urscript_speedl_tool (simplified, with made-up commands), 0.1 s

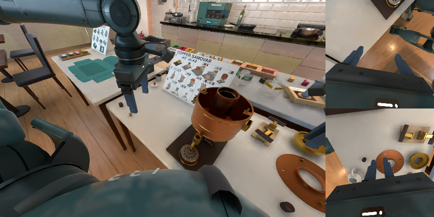R 442 292 162, 0 100 0, 61 0 79, 20. L -74 224 272, 0 100 0, -23 0 -97, 90. Base. Head 22 45. Camera 506, 0 70 71, 100 0 0

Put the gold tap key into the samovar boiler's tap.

right: speedl(in_tool([0.000, 0.000, 0.000, 0.00, 0.00, 0.00]), a=5)
right: rq_move(208)
left: speedl(in_tool([0.000, 0.000, 0.000, 0.00, 0.00, 0.00]), a=5)
left: rq_move(47)
set_base([0.000, -0.122, 0.41])
set_head([0.00, 0.00])
